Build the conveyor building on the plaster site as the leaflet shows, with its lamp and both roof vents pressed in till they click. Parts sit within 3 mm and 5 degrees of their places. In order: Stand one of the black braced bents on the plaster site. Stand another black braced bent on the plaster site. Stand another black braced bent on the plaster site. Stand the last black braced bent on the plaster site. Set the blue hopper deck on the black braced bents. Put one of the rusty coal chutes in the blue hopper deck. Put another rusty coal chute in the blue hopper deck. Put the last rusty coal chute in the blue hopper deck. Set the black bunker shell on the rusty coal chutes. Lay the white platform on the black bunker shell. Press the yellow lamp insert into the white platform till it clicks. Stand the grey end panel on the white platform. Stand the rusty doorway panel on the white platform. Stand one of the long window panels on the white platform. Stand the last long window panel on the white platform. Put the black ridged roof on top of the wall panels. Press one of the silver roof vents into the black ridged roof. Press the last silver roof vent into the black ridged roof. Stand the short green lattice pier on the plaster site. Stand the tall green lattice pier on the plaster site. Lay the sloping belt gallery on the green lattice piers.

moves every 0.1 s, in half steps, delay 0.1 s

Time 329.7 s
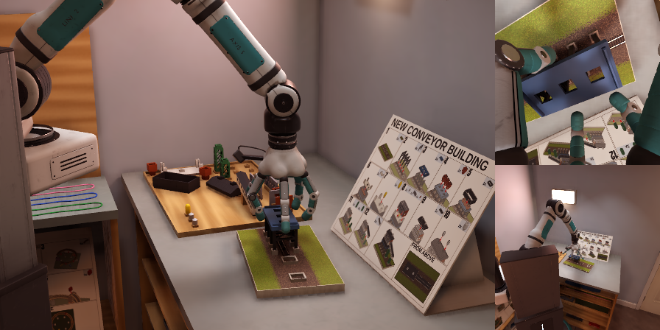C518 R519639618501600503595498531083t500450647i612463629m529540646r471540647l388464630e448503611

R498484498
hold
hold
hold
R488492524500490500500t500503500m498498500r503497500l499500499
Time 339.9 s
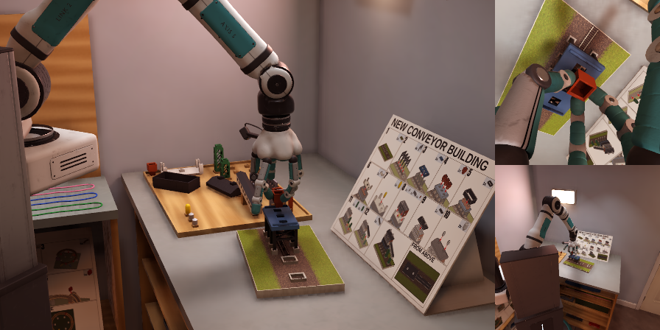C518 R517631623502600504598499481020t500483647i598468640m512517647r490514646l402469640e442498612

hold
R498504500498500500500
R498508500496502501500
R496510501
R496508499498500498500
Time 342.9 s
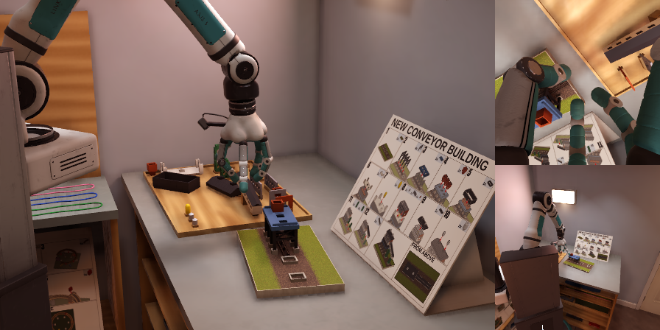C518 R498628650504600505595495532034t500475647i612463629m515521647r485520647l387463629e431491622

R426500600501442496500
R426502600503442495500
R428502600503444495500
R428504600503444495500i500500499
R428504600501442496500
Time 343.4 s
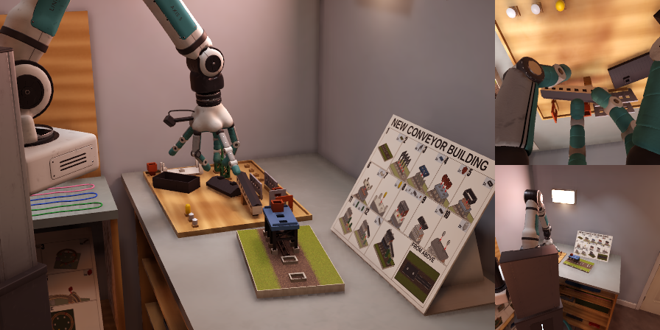C518 R479628677506600508565490575034t500474647i612463630m515521647r485520647l387463629e422489631

R426506600501442494500i501500499
R428508600503444493500
R428508600503444493500
R428510600501442494500
R428512600501442492500
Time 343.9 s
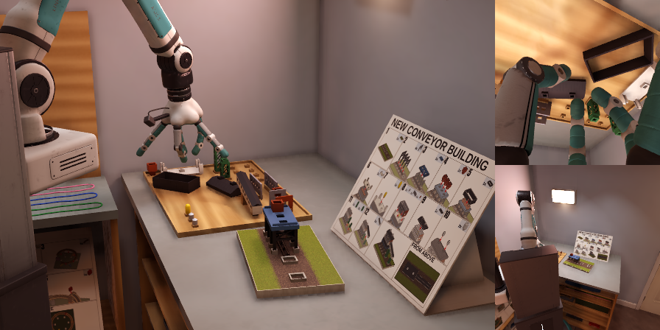C518 R459631705507599511517488598034t500474647i613463629m515521647r485520647l387463629e416491643

R428514600503444491500
R428516600503444491500
R430520598501444492500
R432524595500444490500
R438526586501450492500
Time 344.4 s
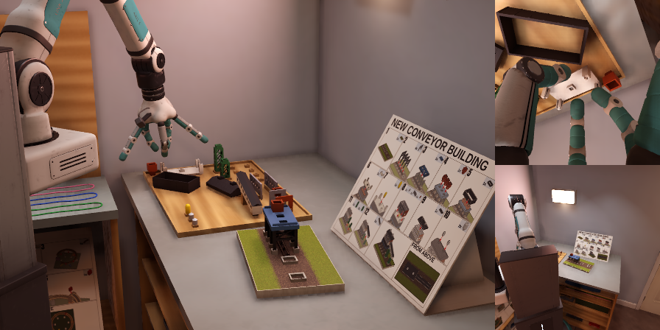C518 R440636732508599515465489593034t500474647i613463629m515521647r485520647l387463629e410498657

R448530573501460494500
R467538548501472496500
R481540523502484498500
R493526507
hold
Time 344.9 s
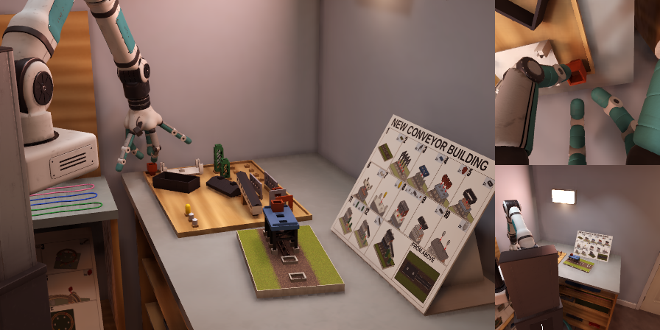C518 R430645746508598517440492579034t500474647i613463629m515521647r485520647l387463629e406507670

hold
hold
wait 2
R503498495
R505498495
hold
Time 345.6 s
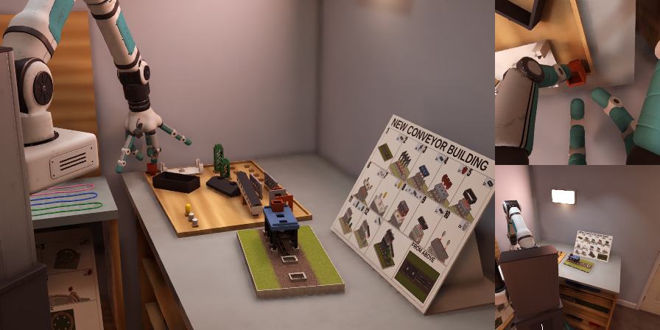C518 R430646747508598517440491580034t500474647i613463629m515521647r485520647l387463629e406508670

hold
hold
R500508498
R500518498
R500522498
R500518498
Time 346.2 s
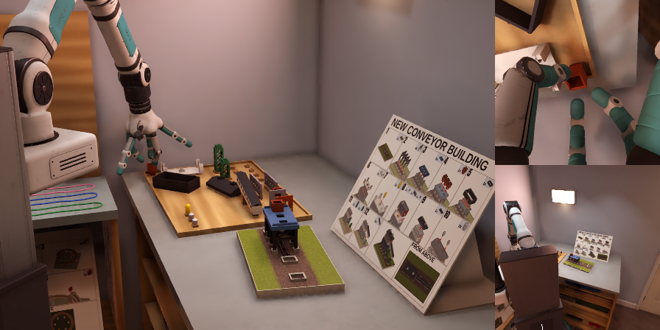C518 R431648746508598517440491580034t500474647i613463629m515521647r485520647l387463629e406509671

R499516496
R502512498
R502506498
hold
hold
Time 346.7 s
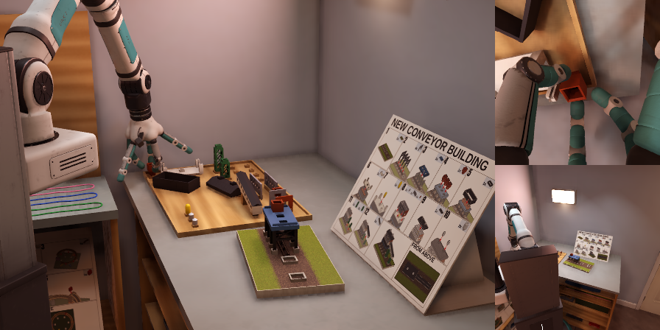C518 R431652747508598517440491580034t500474647i613463629m515521647r485520647l387463629e407512673

hold
Rt500504500m498497500r502497500
Rt500506500m497496500r503496500
hold
Rt500506500m497496500r503496500
Rt500506500m497496500r503496500
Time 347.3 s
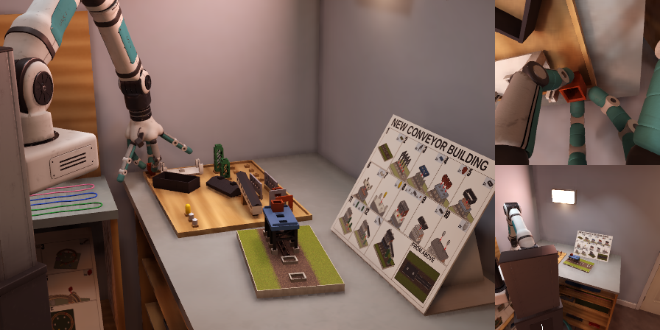C518 R431652746508598517440491580025t500480647i613463629m512517647r488517647l387463629e407512673

Rt500501500m497496500r500500499
Rm497495500r500500499
Rt500505498i499500501m499498499r503496498
Rt500509497i495502505m499498498r505494498l503501503
Rt500508497i494502505m499500498r504494498l505502504
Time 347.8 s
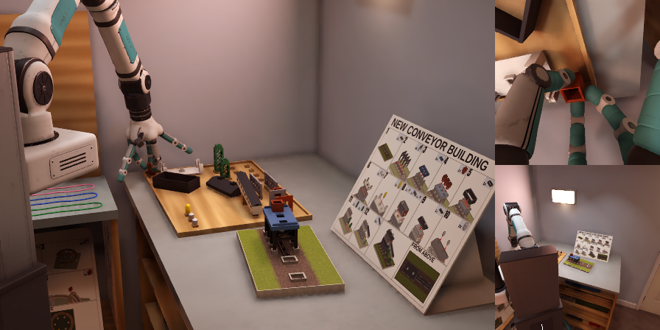C518 R431652746508598517440491580021t500482648i613463629m510513647r488517647l387463629e407512673

R500494498t500506497i494502505r503493497l505502505
R500490498i496501503l504501504
R502484498i494502504l506502504
R501480496i494502504l503501502
R502482498i494502504
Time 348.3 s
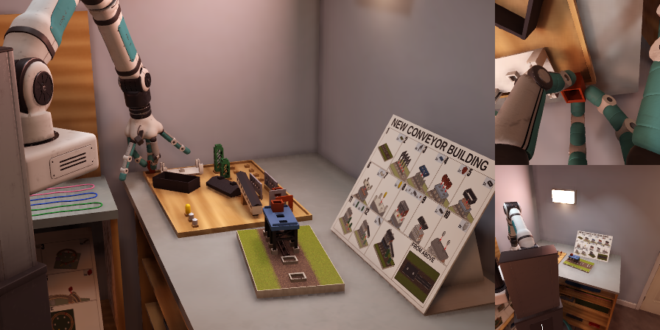C518 R431650747508598517440491580020t500483647i604466636m510513646r488517648l396466637e407511673

R500490498
hold
hold
hold
R508482487500510502500
R516468475503524504500m498501500
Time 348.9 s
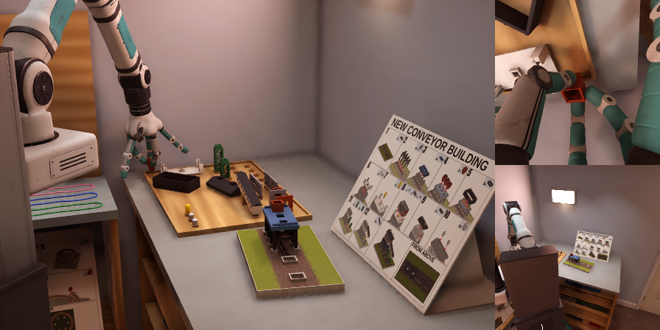C518 R431648747508598517440491580020t500483647i600467639m510513646r488517648l399467639e406510672

R525464462503536508500
R529470453503546510500
R535472448504554512500m499500500
R536474444504558512500i499501501r504492496l496499497
R540476441504558512500i498501501
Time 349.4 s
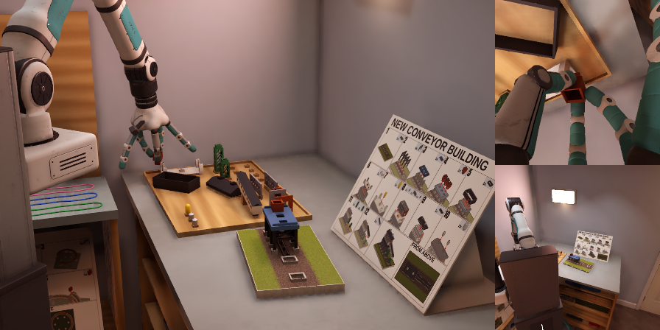C518 R437641737508598517472486595021t500483647i600468639m509514646r488517648l399467639e409502663

R539478439504560512500
R540480441502560512500
R538482442502560512500
R538484442502560512500
R539484439502560512500
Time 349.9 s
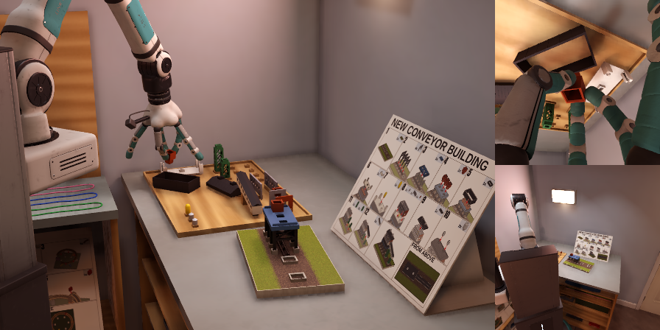C518 R447636722506598516528483594021t500483647i598469640m509514646r488517648l398467639e412496653

R539484439502558512500
R540484441504560512500
R538486442502560512500
R538486442502560512500
R538488442502560510500
